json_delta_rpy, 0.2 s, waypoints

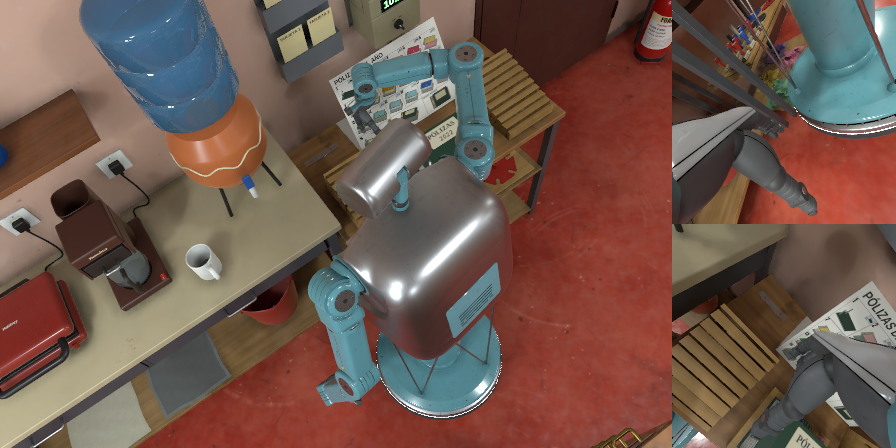R 471 -230 935, -52 6 -85, 84 -9 -53, 72, tips 15 -12 123, 15 106 124, 6 44 74. L 104 322 407, -8 12 -99, -57 81 14, 96, tips 15 12 123, 21 -106 124, 4 -106 125. Base. Camera -406 408 2327, 45 -21 -87, -67 -72 -17

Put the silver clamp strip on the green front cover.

{"right": {"position": {"x": 16.3, "y": 7.2, "z": -4.9}, "rotation": {"roll": -0.2, "pitch": -2.5, "yaw": -0.2}, "grip": 0.58, "thumb": {"thumb_x": 0.0, "thumb_y": 12.5, "thumb_z": 1.5}, "index": {"index_x": 0.0, "index_y": -13.0, "index_z": 1.5}, "middle": {"middle_x": -0.2, "middle_y": -0.5, "middle_z": 0.7}}, "left": {"position": {"x": 0.3, "y": 0.2, "z": 0.0}, "thumb": {"thumb_x": 0.0, "thumb_y": -0.1, "thumb_z": 0.0}}, "base": {"forward": 0.0, "left": -0.1, "turn_left": 0.0}}
